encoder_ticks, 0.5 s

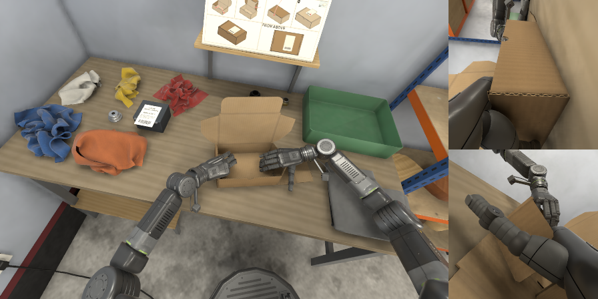R joints 60 30 -51 65 119 -66 -92, 574 -82 -7, 15 51 -85, -14 86 49, 29, tips 117 47 51, 20 92 125, 3 90 125, -13 87 121, -32 102 104. L joints 53 44 -52 94 93 -32 -86, 602 118 31, 72 -24 -65, 9 96 -26, 32, tips 15 -12 125, 20 -38 111, 4 -81 125, -12 -82 121, -27 -84 109. Torso joints 197. Base. Camera 211 214 734, 54 -14 -83, -16 -99 6
2735,2391,1467,2784,3404,1292,1003,29,117,47,51,20,92,125,3,90,125,-13,87,121,-32,102,104,2656,2554,1456,3123,3110,1688,1070,32,15,-12,125,20,-38,111,4,-81,125,-12,-82,121,-27,-84,109,197,0,0,2048

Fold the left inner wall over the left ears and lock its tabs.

2760,2411,1452,2824,3411,1304,1042,45,123,29,42,22,87,126,3,89,125,-13,87,121,-32,103,103,2641,2553,1461,3121,3120,1699,1038,30,15,-12,125,19,-33,108,4,-81,125,-12,-82,121,-27,-84,109,196,0,0,2048
